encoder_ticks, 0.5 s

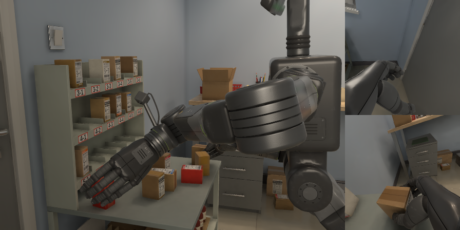R joints -18 13 9 119 -35 -62 127, 376 -447 760, 79 -14 -60, -18 -98 0, 46, tips 15 15 124, 21 76 125, 4 76 125, -13 76 122, -28 73 109. L joints 107 80 -120 135 22 -91 170, 443 418 962, 77 0 -64, 0 -100 0, 75, tips 15 -2 125, 21 -92 126, 4 -92 125, -13 -92 122, -28 -94 108. Torso joints 265. Base. Camera 103 998 1237, 27 -94 -19, -96 -28 -1
1848,2198,2154,3397,1645,1338,3491,46,15,15,124,21,76,125,4,76,125,-13,76,122,-28,73,109,3265,2961,685,3582,2297,1011,3980,75,15,-2,125,21,-92,126,4,-92,125,-13,-92,122,-28,-94,108,265,0,0,2048

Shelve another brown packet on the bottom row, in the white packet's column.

1956,2193,2103,3477,1667,1183,3381,31,16,30,122,21,68,124,4,70,124,-13,73,121,-28,73,109,3263,2960,684,3581,2296,1012,3981,75,15,-1,125,21,-92,125,4,-92,125,-13,-92,122,-27,-94,108,265,0,0,2048
